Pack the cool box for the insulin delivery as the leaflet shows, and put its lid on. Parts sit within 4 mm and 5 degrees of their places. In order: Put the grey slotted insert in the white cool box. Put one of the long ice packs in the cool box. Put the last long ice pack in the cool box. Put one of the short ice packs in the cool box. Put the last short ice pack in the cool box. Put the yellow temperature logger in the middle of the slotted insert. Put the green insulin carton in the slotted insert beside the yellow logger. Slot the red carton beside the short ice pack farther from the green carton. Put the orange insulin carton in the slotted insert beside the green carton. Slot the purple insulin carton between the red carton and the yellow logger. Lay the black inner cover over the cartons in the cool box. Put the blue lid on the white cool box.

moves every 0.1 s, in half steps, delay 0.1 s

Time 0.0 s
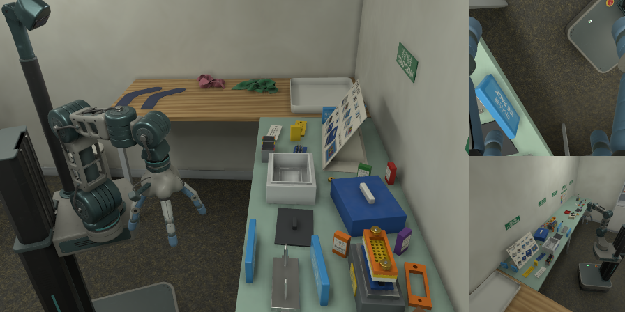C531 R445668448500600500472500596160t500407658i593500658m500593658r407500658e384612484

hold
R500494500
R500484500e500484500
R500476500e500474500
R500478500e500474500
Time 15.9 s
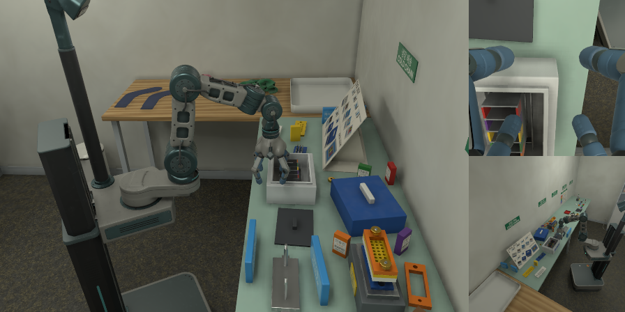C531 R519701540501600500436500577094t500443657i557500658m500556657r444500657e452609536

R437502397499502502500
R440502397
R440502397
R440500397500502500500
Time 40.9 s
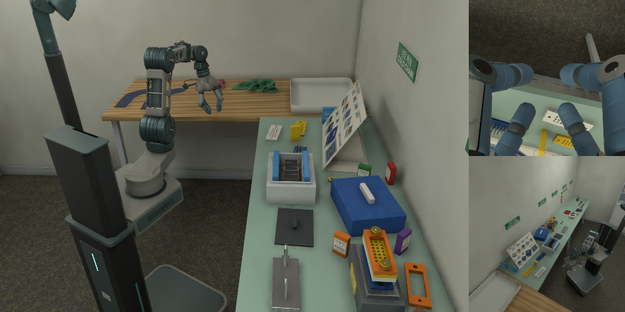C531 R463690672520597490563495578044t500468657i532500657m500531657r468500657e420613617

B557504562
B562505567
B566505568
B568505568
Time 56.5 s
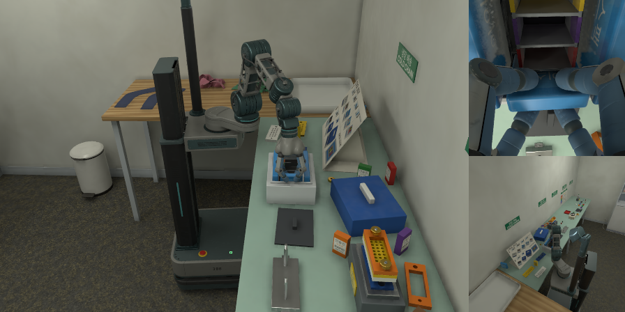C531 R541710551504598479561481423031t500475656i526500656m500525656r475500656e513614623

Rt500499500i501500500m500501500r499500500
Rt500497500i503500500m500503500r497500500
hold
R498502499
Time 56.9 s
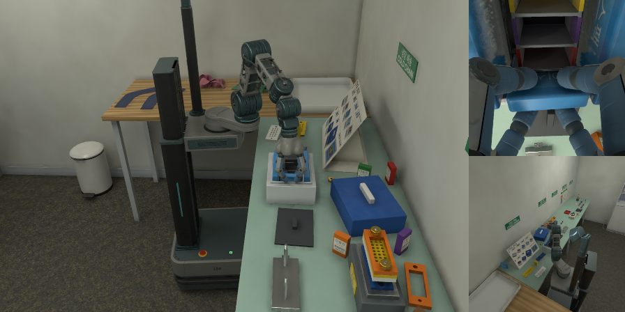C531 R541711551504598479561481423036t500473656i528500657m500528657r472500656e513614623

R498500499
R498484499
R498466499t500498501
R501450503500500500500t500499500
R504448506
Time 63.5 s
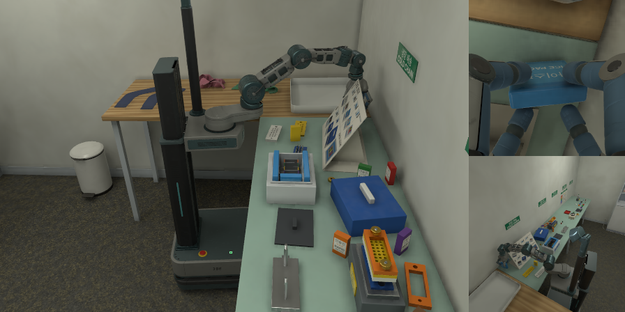C531 R646715711516599506576492435044t500469658i532500658m500532658r468500657e566641693

Ri494500500m500490500r511500500
Rt500504498i495500498m500495498r504500498
Rt500510494i484500492m500486493r514500493
Rt500517491i475500486m500477487r523500487
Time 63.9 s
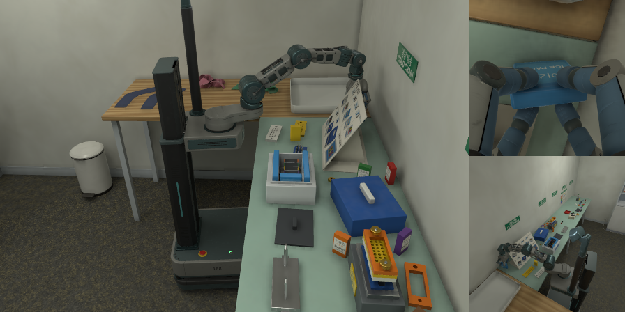C531 R646715711516599506576492435032t500475658i527500658m500526658r473500658e566641693

Rt500518491i473500486m500474486r526500486
R500490500i475500486
R500474500
R499454502
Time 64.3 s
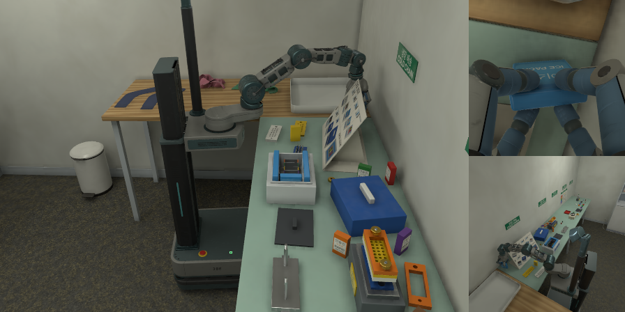C531 R646714711516599506576492435029t500476657i525500657m500525657r474500657e566641693

R497440501i475500487
R487436505502502501500
R469440514502504501500
R446442524500508500500
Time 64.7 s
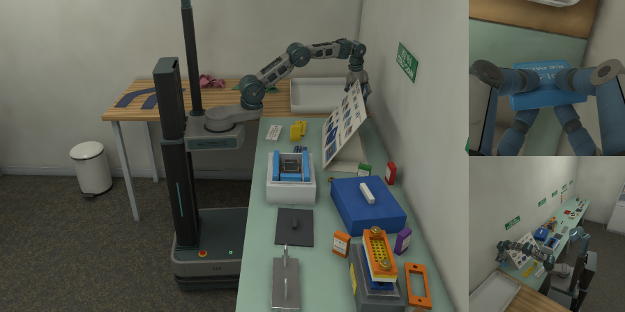C531 R645702712516598507575492434029t500476657i525500657m500525657r474500657e564638693

R427442535500510500500
R416444530499510502500
R416448512499510502500
R412454488499510502500
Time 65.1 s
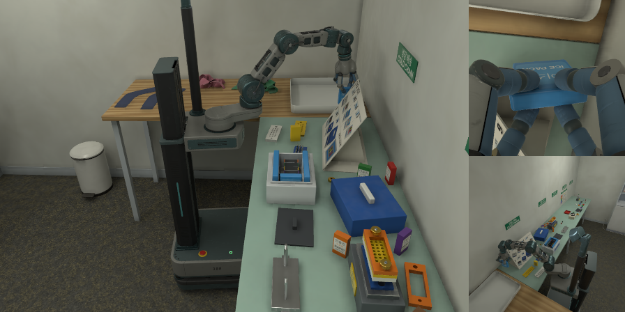C531 R629691718517598506570492430029t500476657i525500657m500525657r474500657e551624696

R408458461499508502500
R408460439499506502500e406454474
R412466421501504503500e409464468
R416472412499504502500e413474464
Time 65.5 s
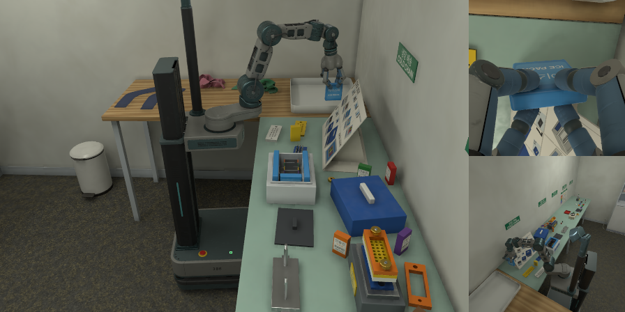C531 R610682709517598505567492426029t500476657i525500657m500525657r474500657e531613693

R422476406e418482464
R426478401
R428482397
R430486394499502502500
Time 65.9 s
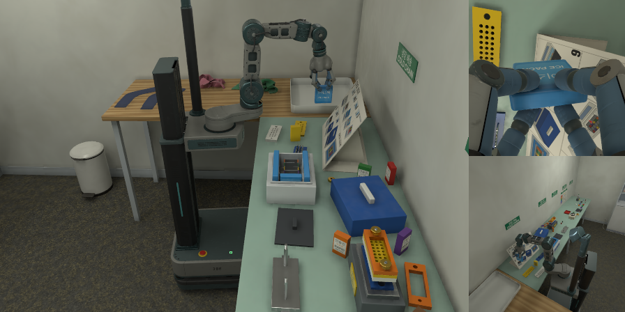C531 R594678689517598504565492425029t500476657i525500657m500525657r474500657e513608685

R432488393
R438492391
R441496388498502504500
R443498385
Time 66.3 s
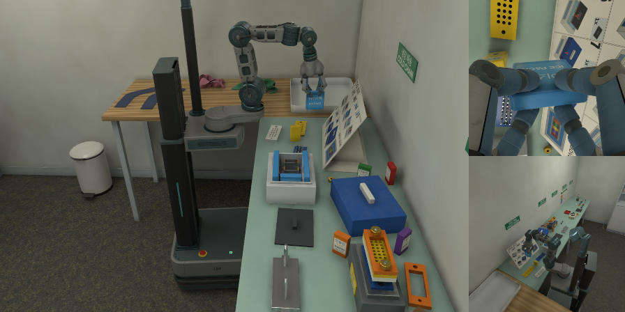C531 R580676667517598504565492424029t500476657i525500657m500525657r474500657e500609681

R445502386
R449506386
R454508386
R456512387498502499500
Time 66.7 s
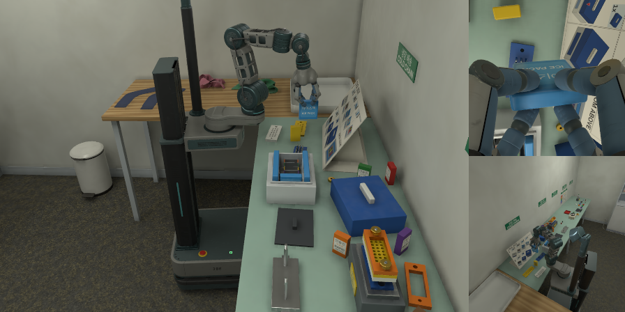C531 R569677643517599504564492424029t500476657i525500657m500525657r474500657e496610677

R454514386
R451512387t500516493m500475486
R450512388499502502500
R449514392
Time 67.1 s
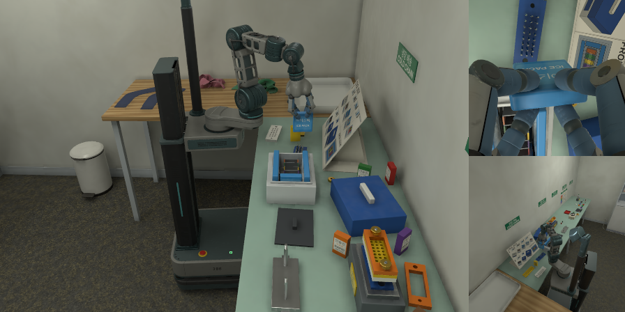C531 R559680619517598503564491423029t500476657i525500657m500525657r474500657e498610669

R448512398497504501500
R448510412
R454508430
R467506455
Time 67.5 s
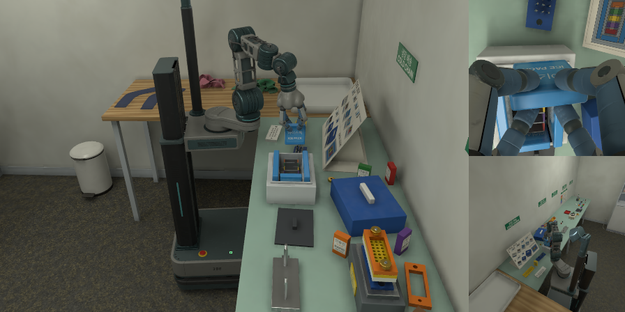C531 R548682599517599502562491422029t500476657i525500657m500525657r474500657e500609658

R483502480
R496500498500502500500
R501498503
hold
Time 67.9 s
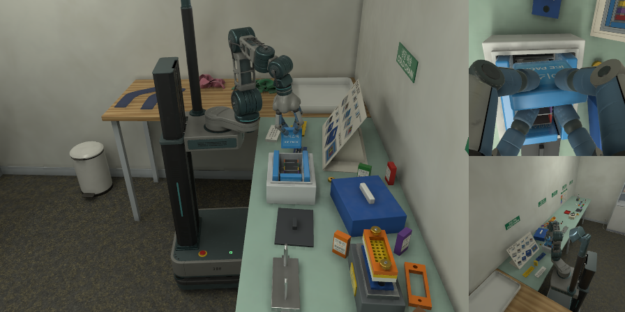C531 R545683595517599502562491422029t500476657i525500657m500525657r474500657e500608654

R501502498
R501518498497502501500i476499487m499475486r526499486
R502534496
R501548498497502501500
R498556499
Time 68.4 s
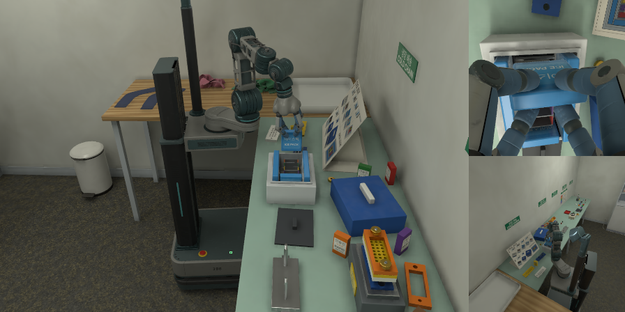C531 R545687594517599501561491421029t500476657i525500657m500525657r474500657e500608654

R499554502
R501546503500500500500
R500538504502500501500
R500534504
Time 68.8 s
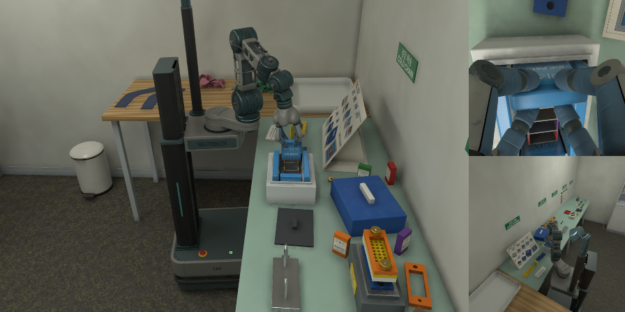C531 R545698594516599501561490421029t500476657i525500657m500525657r474500657e502608652

R500530504
R499526502501500498500
R499522502
R500522500500500500500
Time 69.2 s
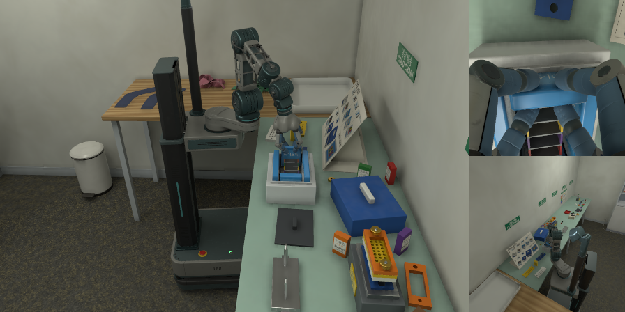C531 R545705595516599501561491421029t500476657i525500657m500525657r474500657e503608650

R500518500497500501500
R500514500
hold
R500502500
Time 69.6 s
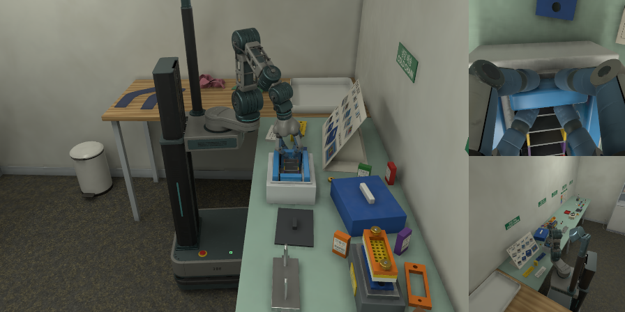C531 R545709595516599501561491421029t500476657i525500657m500525657r474500657e504608648

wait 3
Rt500515493i476499487m499475486r526499486
Ri476499487m499475486r526499486
Ri476499487m499475486r526499486
Ri476499487m499475486r526499486
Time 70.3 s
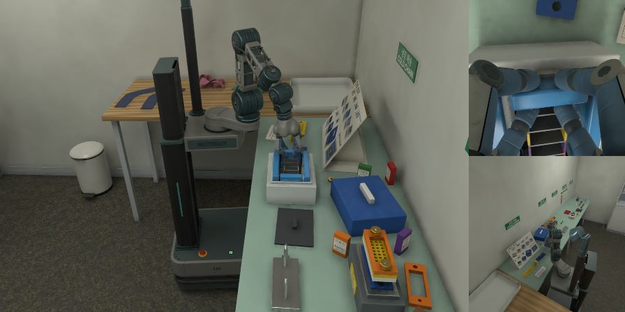C531 R545709595516599501561491421029t500477657i525500657m500525657r474500657e504608648

Rt500510496i484499493m499483492r517499492
Rt500502499i496500498m500496498r504500498
Rt500498500i502500500m500501500r498500500
Rt500496500i503500500m500503500r497500500
Rt500495500i504500500m500504500r496500500
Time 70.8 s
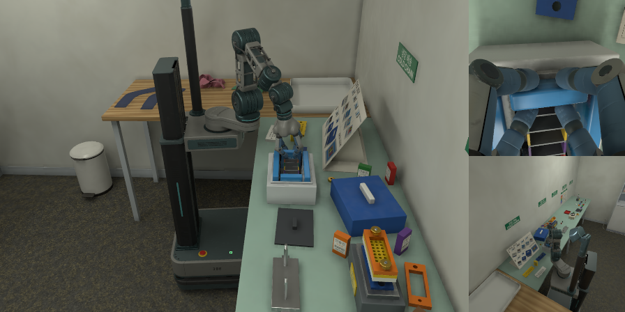C531 R545709595516599501561491421032t500475656i527500657m500527657r472500657e504608648

hold
Rt500496501i503500500r498500500
Ri501500500
R500496500t500496501
